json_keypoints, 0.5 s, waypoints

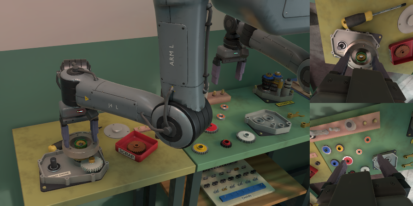R 428 -221 156, 0 0 -100, 0 -100 0, 94. L 318 349 98, 0 0 -100, -1 -100 0, 70. Base. Camera -480 511 682, 78 -38 -50, -41 -91 5
{"right": {"points": [428.3, -220.8, 276.0, 428.3, -163.8, 156.0, 428.3, -277.8, 156.0]}, "left": {"points": [317.8, 349.2, 218.2, 317.7, 304.2, 98.3, 318.3, 393.7, 98.1]}, "base": [0.0, 0.0, 0.000]}

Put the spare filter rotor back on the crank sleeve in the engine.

{"right": {"points": [428.3, -220.8, 276.3, 428.3, -163.6, 156.4, 428.4, -277.6, 156.2]}, "left": {"points": [318.6, 349.6, 207.7, 318.8, 309.7, 87.8, 318.8, 389.2, 87.7]}, "base": [0.0, -0.2, 0.000]}
